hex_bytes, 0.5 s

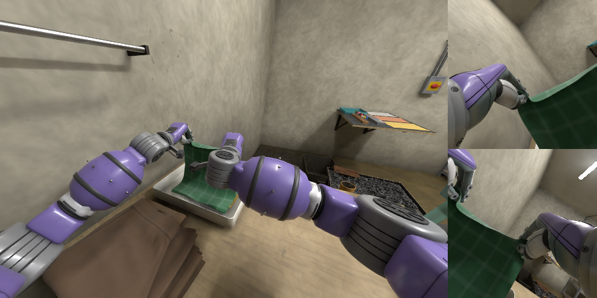R 30 247 495, 17 70 70, 16 -72 68, 0, tips 18 46 121, 22 56 126, 4 48 123, -12 47 121. L -145 237 576, 17 69 70, -16 72 -68, 0, tips 17 -48 121, 22 -55 127, 4 -50 125, -12 -47 121. Base. Head 7 26. Camera 444, 0 43 90, 100 0 0

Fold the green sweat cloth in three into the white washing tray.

7C27F79CC8657E7816FFF80080080080080080080080080080080080083C8069D57B681D822FFF800800800800800800800800800800800800800800800800800
